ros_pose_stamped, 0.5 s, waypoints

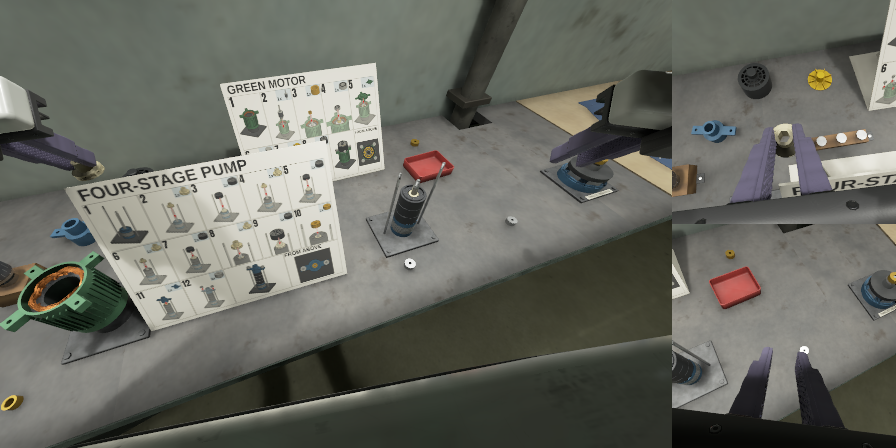R 409 -446 282, 52 -23 -82, -41 -91 -1, 28. L 529 353 281, 58 9 -81, 15 -99 0, 21. Base. Camera 144 -12 528, 60 -10 -79, -16 -99 0
right_pose: {position: {x: 0.4088, y: -0.4462, z: 0.2819}, orientation: {x: 0.933, y: -0.200, z: 0.294, w: 0.060}}
right_gripper: {position: 0.0281}
left_pose: {position: {x: 0.5294, y: 0.3526, z: 0.2814}, orientation: {x: -0.949, y: -0.070, z: -0.307, w: 0.024}}
left_gripper: {position: 0.0209}
base: {forward: 0.0000, left: 0.0000, turn_left: 0.000}

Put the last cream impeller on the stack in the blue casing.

right_pose: {position: {x: 0.4099, y: -0.4456, z: 0.2817}, orientation: {x: 0.934, y: -0.197, z: 0.293, w: 0.058}}
left_pose: {position: {x: 0.5272, y: 0.3266, z: 0.2814}, orientation: {x: -0.949, y: -0.069, z: -0.307, w: 0.023}}
left_gripper: {position: 0.0000}
